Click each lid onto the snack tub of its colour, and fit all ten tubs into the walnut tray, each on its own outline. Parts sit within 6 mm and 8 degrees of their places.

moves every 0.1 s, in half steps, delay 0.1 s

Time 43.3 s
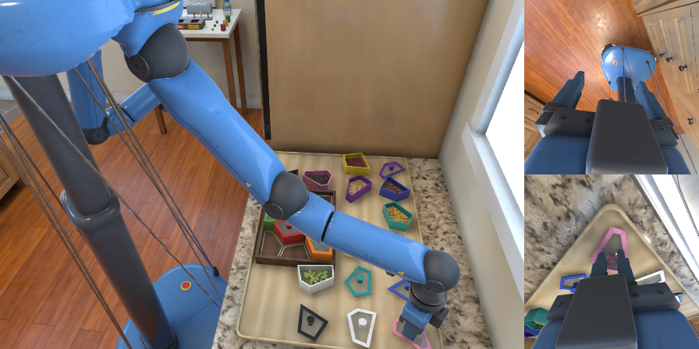C541 R581714358500600500433500426017e511638393 L432699540500600500562500421094e371660492

hold
hold
hold
R498480506500496500500
R494456515500488500500
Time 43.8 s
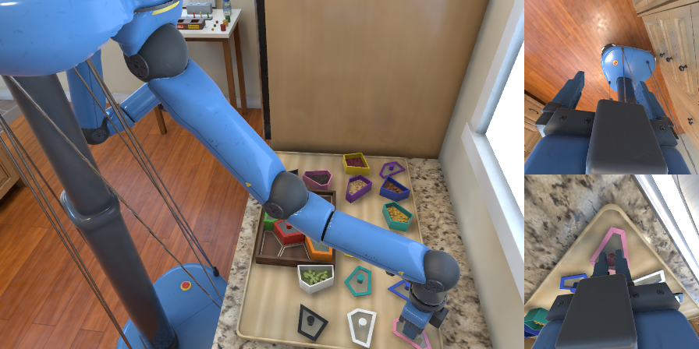C541 R581714358500600500433500426016e510639393 L432699540500600500562500421094e371660492

R486434540500466500500
R476426566500444500500
R468444586499424502500
R464470600499412502500
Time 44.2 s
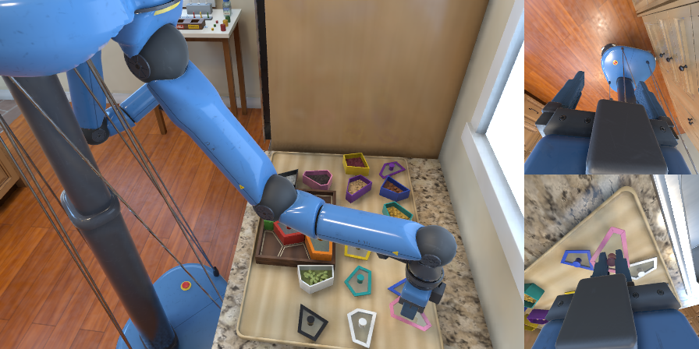C541 R577699368501600500460500408016e502648402 L432699539500600500562500421094e371660492

R465490604502408501500
R465500604501406503500
R463502604501404503500
R464500602502404501500
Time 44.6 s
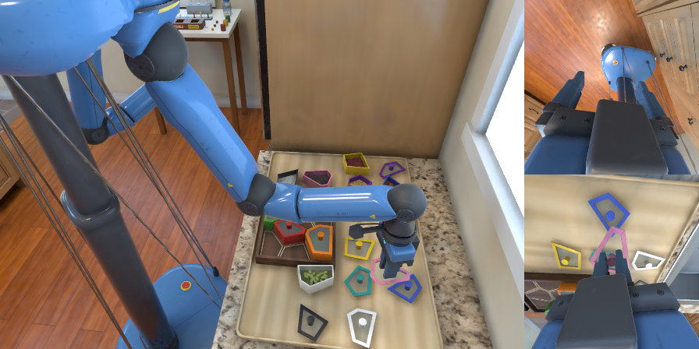C541 R568697394500600499538500408016e492655412 L432699540500600500562500421094e371660492

R464500602502402501500
R463500604500400500500
R465500602500400500500
R465502602502400501500
